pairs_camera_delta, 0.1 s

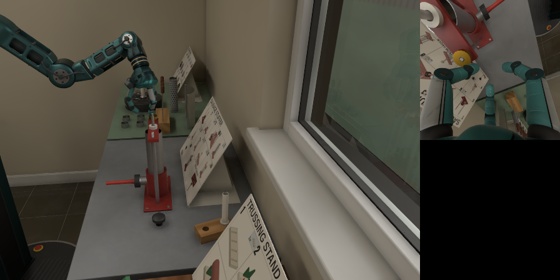R -236 -114 1272, 0 89 45, -61 -35 71, 50, tips 0 -32 152, 30 17 153, -29 17 153. Base. Camera 766, 1 -89 -45

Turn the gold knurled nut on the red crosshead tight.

position x=+30 y=+5 z=-7 rotation rx=+0.1 ry=-0.3 rz=+0.1 grip=+1 thumb thumb_x=+0 thumb_y=-2 thumb_z=+1 index index_x=-1 index_y=-1 index_z=+0 middle middle_x=+0 middle_y=+0 middle_z=+0 | base forward=+0 left=+0 turn_left=+0.0
